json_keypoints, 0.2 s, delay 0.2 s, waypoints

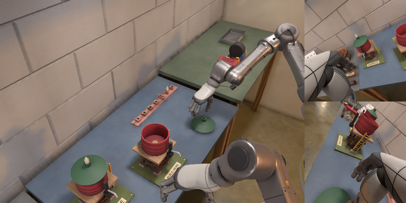R 555 -279 112, 0 1 -100, 69 72 1, 52, tips 12 12 134, 25 80 135, 6 80 135, -11 81 131. L 556 301 331, 0 0 -100, -100 0 0, 104, tips 9 10 133, 25 -112 135, 6 -113 135, -11 -113 131. Base. Camera 558 683 969, 19 -74 -64, -97 -24 -1
{"right": {"points": [554.6, -279.8, 232.0, 530.2, -305.0, 111.7, 580.1, -253.1, 112.2], "thumb": [12.2, 11.8, 134.0], "index": [25.0, 80.1, 135.3], "middle": [6.5, 79.9, 135.2], "ring": [-11.1, 80.6, 131.2]}, "left": {"points": [556.0, 300.8, 450.9, 493.9, 300.7, 331.0, 617.6, 300.9, 330.7], "thumb": [8.8, 9.9, 133.1], "index": [24.9, -112.4, 134.9], "middle": [6.5, -112.6, 135.3], "ring": [-11.3, -113.2, 131.3]}, "base": [0.0, 0.0, 0.000]}

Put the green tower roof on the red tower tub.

{"right": {"points": [534.6, -313.4, 204.0, 514.3, -336.3, 83.9, 555.1, -289.6, 84.1], "thumb": [12.8, 19.4, 134.0], "index": [24.0, 78.5, 135.3], "middle": [6.5, 77.1, 135.1], "ring": [-11.1, 79.7, 131.2]}, "left": {"points": [556.2, 301.0, 450.3, 494.2, 301.0, 330.4, 617.9, 301.2, 330.3]}, "base": [-0.4, 0.0, 0.000]}
